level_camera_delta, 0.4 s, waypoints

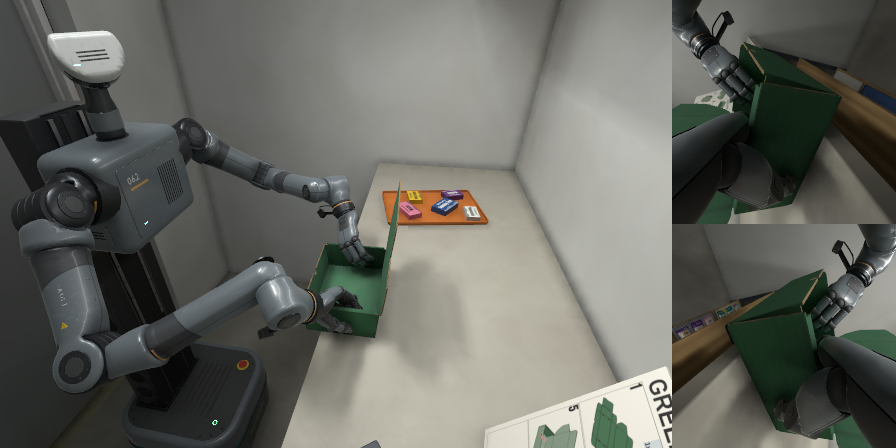R 11 601 530, 61 79 -7, 14 -1 99, 4, tips 16 43 121, 25 63 123, 6 62 123, -14 62 120. L 63 604 776, 59 79 -16, 24 2 97, 3, tips 17 -42 123, 25 -63 124, 6 -62 124, -14 -62 120. Base. Camera 1483, -1 53 85, 100 3 0

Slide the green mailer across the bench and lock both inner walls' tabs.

R495491527501501500496t505526486i499492497m500492497r500495498 L497495525499500499497t505472486i500512496m500510496r499504499 B500500500
